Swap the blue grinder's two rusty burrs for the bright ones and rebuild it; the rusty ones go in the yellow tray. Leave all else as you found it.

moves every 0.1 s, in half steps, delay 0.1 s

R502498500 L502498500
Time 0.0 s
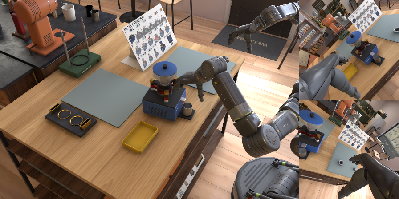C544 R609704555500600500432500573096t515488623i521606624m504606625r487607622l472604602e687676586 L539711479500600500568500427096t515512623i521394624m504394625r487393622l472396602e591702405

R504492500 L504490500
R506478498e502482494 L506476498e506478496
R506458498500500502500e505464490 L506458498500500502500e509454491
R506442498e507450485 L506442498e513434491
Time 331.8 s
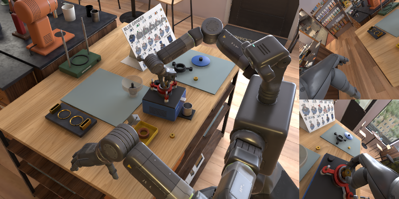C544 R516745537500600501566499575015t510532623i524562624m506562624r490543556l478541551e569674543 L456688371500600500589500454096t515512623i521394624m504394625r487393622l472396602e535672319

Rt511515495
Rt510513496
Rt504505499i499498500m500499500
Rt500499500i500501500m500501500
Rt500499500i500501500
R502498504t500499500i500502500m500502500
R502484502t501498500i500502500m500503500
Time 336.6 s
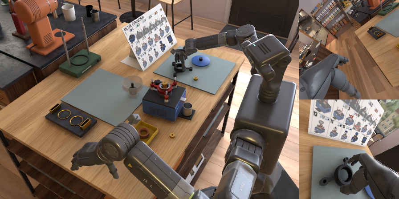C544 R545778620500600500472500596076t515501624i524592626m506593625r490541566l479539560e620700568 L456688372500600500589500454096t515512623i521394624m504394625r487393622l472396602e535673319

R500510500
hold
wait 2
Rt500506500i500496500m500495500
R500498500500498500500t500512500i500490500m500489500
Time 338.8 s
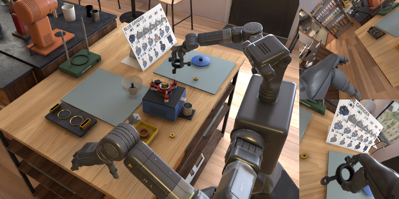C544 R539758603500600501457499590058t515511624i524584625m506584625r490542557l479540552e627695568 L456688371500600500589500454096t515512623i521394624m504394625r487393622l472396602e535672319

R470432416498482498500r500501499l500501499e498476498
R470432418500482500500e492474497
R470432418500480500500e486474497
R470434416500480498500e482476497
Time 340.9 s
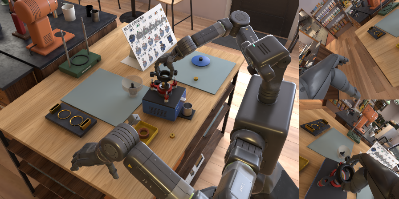C544 R516729536500600500421500561058t515511624i524584625m506584625r490543556l478542551e604677562 L456688371500600500589500454096t515512623i521394624m504394625r487393622l472396602e535673319

R502498504
hold
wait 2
R502510502
R502522500500500498500
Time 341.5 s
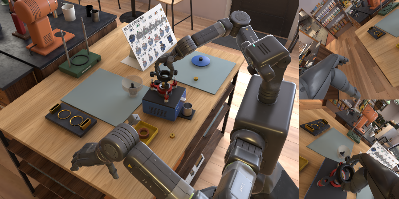C544 R516729537500600500421500562058t515511624i525584625m506584625r490543556l478542551e604677562 L456688371500600500589500454096t515512623i521394624m504394625r487393622l472396602e535673319

R504528500
R502526500
R502522502
R502518502
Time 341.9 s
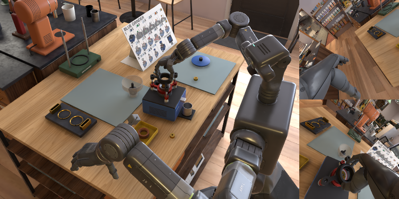C544 R516735536501600500421501562058t515511624i524584625m506584625r490543556l478542551e603679563 L456688371500600500589500454096t515512623i521394624m504394625r487393622l472396602e535673319

R502510502
hold
R502510502500500498500
hold
hold
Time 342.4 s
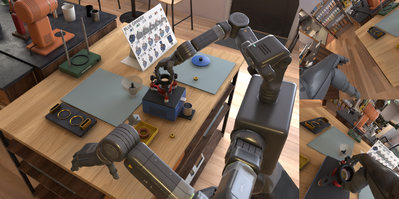C544 R516735536500600501421499561058t515511624i524584625m506584625r490543556l478542551e603680563 L457688371500600500589500454096t515512623i521394624m504394625r487393622l472396602e535673319

R500506502
R500504502
hold
R500504500
R500504498
R502504498
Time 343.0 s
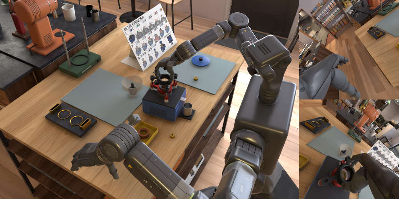C544 R516735536500600501421500562058t515511624i524584625m506584625r490543556l478542551e603680563 L456688371500600500589500454096t515512623i521394624m504394625r487393622l472396602e535673319

R504504500
R506504502
R506504504
R506504506i497485499m500485498
hold
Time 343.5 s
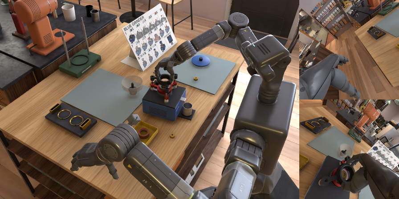C544 R516735536500600501421500561058t515511624i525584625m506584625r490543556l478542551e603680563 L456688371500600500589500454096t515512623i521394624m504394625r487393622l472396602e535673319

R503504508
R501504508
R499504508
R498504506
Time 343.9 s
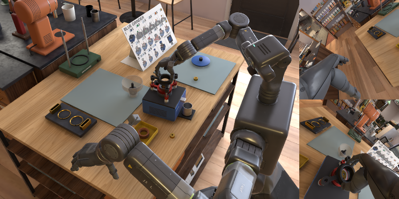C544 R516735537500600501421500561058t515511624i523584626m506584625r490543556l478542551e603680563 L456688371500600500589500454096t515512623i521394624m504394625r487393622l472396602e535673319

R496502502
R498500498
R500498496
R504500498
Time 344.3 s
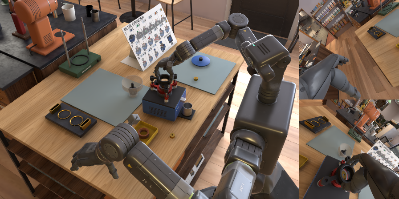C544 R515736537501600501421500561058t514511624i523584626m506584625r490543556l478542551e602680563 L456688371500600500589500454096t515512623i521394624m504394625r487393622l472396602e535673319

R506502498
hold
R504502500
hold
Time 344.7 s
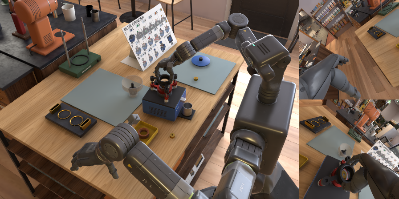C544 R516736537501600501421500561058t514511624i523584626m505584626r490543556l478542551e603680563 L456688371500600500589500454096t515512623i521394624m504394625r487393622l472396602e535673319

hold
hold
R504518498e498502500
R504536498e494508500
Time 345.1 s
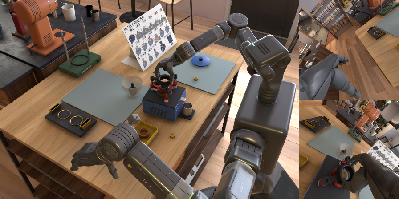C544 R516737537501600501421500561058t514511624i523584626m505584626r490543556l478542551e603680563 L456688371500600500589500454096t515512623i521394624m504394625r487393622l472396602e535673319

R502542498e494512502
R504534498
R504518498
hold
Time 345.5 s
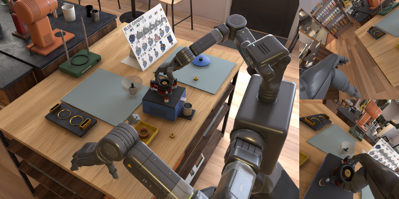C544 R516744537501600501421500561058t514511624i523584626m505585626r490543556l478542551e602682563 L456688371500600500589500454096t515512623i521394624m504394625r487393622l472396602e535673319

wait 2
Rt502515499i499492500m501492499
R502504500498498498500t500501500i500500501m500499500
Rt500499500i500501500m500501500
R502500500500500500500t500499500i500501500m500501500
R502484500t500498500i500502500m500502500
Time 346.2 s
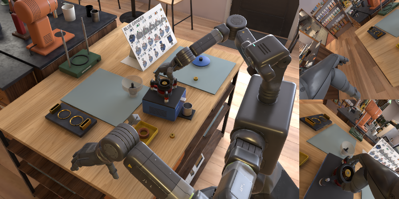C544 R516744537501600501421500561061t514510624i523586626m505586626r490543556l478542551e602683563 L456688371500600500589500454096t515512623i521394624m504394625r487393622l472396602e535673319

R502464496t500497500i500502500m500502500
R505452478498494500500t501492500i500506500m501506500r500500503l500499503
R509456453498488500500t501494500i500504500m501505500r500499504
R513478425500482500500t501497500i500501500m501501500r500498507l501498506e481480489
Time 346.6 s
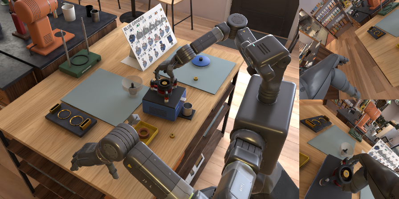C544 R516739535500600501420500560069t514506625i524590626m505590626r490543556l478541551e602681563 L456688371500600500589500454096t515512623i521394624m504394625r487393622l472396602e535673319

R514502407500482498500i500498500l501499503e465484486
R515526399500482500500m500498500r500500503e451492481
R514542403498482500500r500500502l500500502e447502482
R512562415498482500500r500500502e445516484
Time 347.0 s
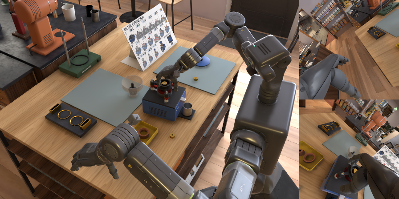C544 R519739516500600501413500549073t515503625i524591626m506591626r490541563l479540556e593678559 L456688371500600500589500454096t515512623i521394624m504394625r487393622l472396602e535673319

R511578429498482500500r500500502e445532486
R512588437500482500500r500500502l500500502e445544488
R512590439500482500500e443548484
R510590439498482500500e445554480
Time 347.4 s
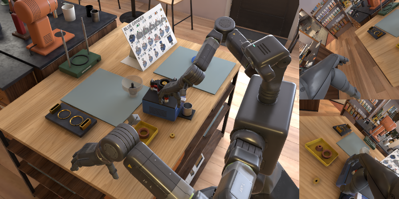C544 R520752502500600501408500539073t515503625i524590626m506591626r490541565l478539558e585683557 L456688371500600500589500454096t515512623i521394624m504394625r487393622l472396602e535673319

R508586441498482502500l501500500e446556476
R508580445498484500500e450556473
R509572453500486500500e456550475
R508556463500488500500
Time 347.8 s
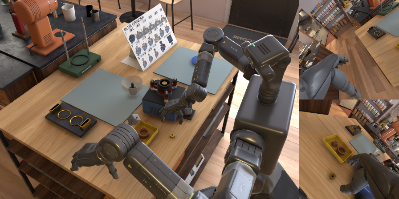C544 R522771489501600500404500527072t515503625i524590626m506591626r490541566l479539559e572696551 L456688371500600500589500454096t515512623i521394624m504394625r487393622l472396602e535673319

R506540476500492502500
R503520488
hold
hold
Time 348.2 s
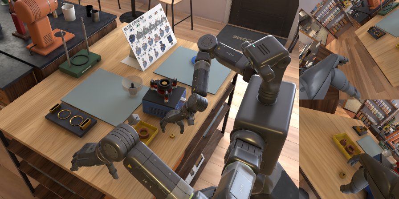C544 R523778484500600501403500522072t515503625i524590626m506591626r490541566l479539559e569700549 L456688371500600500589500454096t515512623i521394624m504394625r487393622l472396602e535673319

hold
R500516502t500505500i500497500m500495500
R500534502t500511500i500492500m500489500
R502542502t500511500i500491500m500488500
R502532502t500510500i500491500m500488500
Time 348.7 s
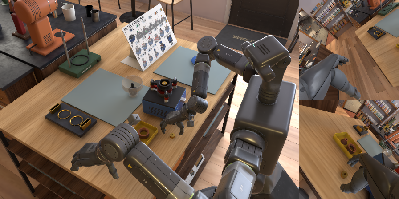C544 R523783485500600501403500522058t515510625i524585626m506583626r490541566l479539559e569705549 L456688371500600500589500454096t515512623i521394624m504394625r487393622l472396602e535673319

R502518502t500510500i500490500m500494500
Ri500495500m500494500
Rt500502500i500494500
Ri500497499m500498499
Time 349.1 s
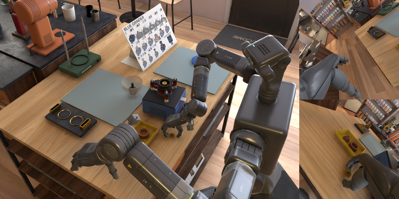C544 R523786485500600500403500522038t515521625i524575626m506573626r490541566l479539559e569706549 L456688371500600500589500454096t515512623i521394624m504394625r487393622l472396602e535673319

Rt501511498i500491498m500494498r500500498l500500499
R500498502500498500500t501514497i499492498m500493498r500500497l500500497
Rt501515496i499492498m500493498r500500497
Rt499495501i500500501m500499501r500499502l500500502
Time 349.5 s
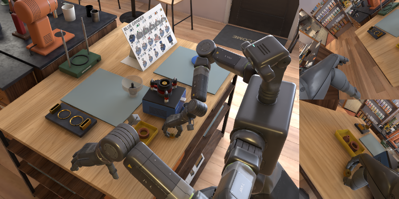C544 R523786485500600500402500522023t516529623i523567624m506567624r490541565l479539558e569706549 L456688371500600500589500454096t515512623i521394624m504394625r487393622l472396602e535673319

Rt499494502i501503501m500502501
Rt500502500i500500501m500499500r500500501l500500501
Rt501513497i500495499m500494498r500500497l500500497
Rt501516496i499493498m500492498l501500497
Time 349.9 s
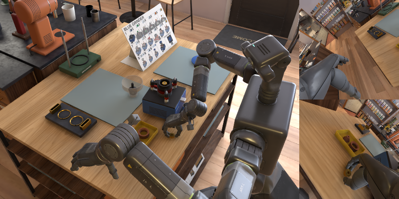C544 R523786485500600501402500522024t515528624i523567625m506567625r490540566l479539559e569706549 L456688371500600500589500454096t515512623i521394624m504394625r487393622l472396602e535673319

Rt499495501i500501500m500502501r500500501l500500502
R502494500t499500500i500499500m500499500l500500502e496492496
R502488500t500508498i500496499m500496498r500501499l500500499e496484498
R502478502498490500500t501515496i499493499m500493498r500500497
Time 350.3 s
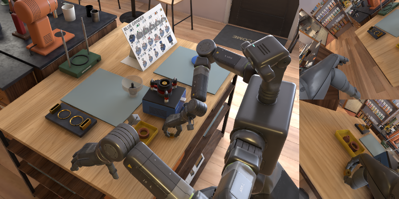C544 R523786485500600501402500522020t515530623i523565625m506566625r490540565l479539559e569706549 L456688371500600500589500454096t515512623i521394624m504394625r487393622l472396602e535673319

R500468504498472500500r500500497
R499458510500448500500i499493499m500493498r500500497l501501498
R499448516500428500500i499492498m500491497r500500497l501501498e554420532
R500444524500418498500t501513496l501501498e558398524 Le500500500
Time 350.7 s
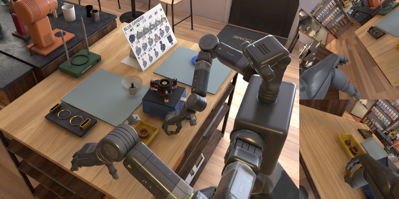C544 R523780485500600500400500504016t516533623i523564625m506565625r490540562l479540556e573699552 L456688371500600500589500454096t515512623i521394624m504394625r487393622l472396602e535673319

R498442528500414498500r500500497l500500498e546378505
R496448526498424500500e520370473
R495462518498450502500t501514496m499492497r500501498l500500498e501394462
R497478512498472500500e491426462
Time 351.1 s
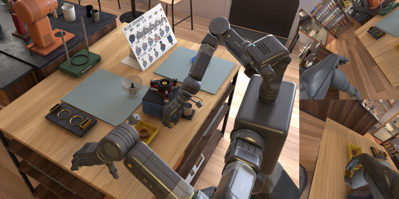C544 R522770490501600501413501451016t516533623i523563625m507565625r490540558l479540553e582677554 L456688371500600500589500454096t515512623i521394624m504394625r487393622l472396602e535672319

R501488508500482498500e490450469
R501488510500484500500r499501499l500501499e490456469
R499488510500486502500e497472480
R497486510500486502500e506494500
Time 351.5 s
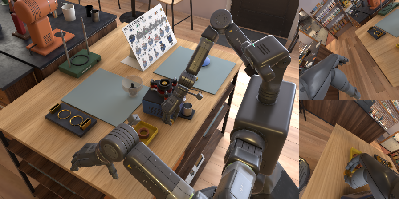C544 R522767492500600500423500436016t516533624i523563625m506565625r490541557l478541552e580664546 L456688371500600500589500454096t515512623i521394624m504394625r487393622l472396602e535672319

R498488506500484500500r500501499l500501499e513518519
R500488504500482498500e520538535
R502488506500482498500e527550542
R503490508500484500500
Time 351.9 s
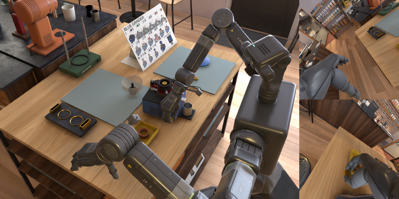C544 R521765493500600500429500429016t515533624i523563625m506565625r490542556l478542551e583667550 L456688371500600500589500454096t515512623i521394624m504394625r487393622l472396602e535672319

R503488508498484500500
R499478514500468500500
R497464522500446500500
R496454528500428500500
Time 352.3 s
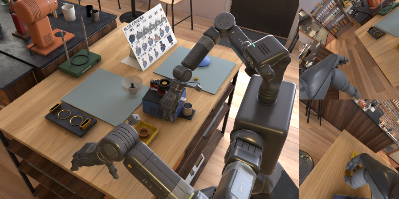C544 R521761495500600501444501417016t516533624i523563625m506565625r490542556l478542551e589681559 L456688371500600500589500454096t515512623i521394624m504394625r487393622l472396602e535673319

R496446532498416500500
R494440534498410500500
R494440534498406500500e448504477
R494442536500406500500
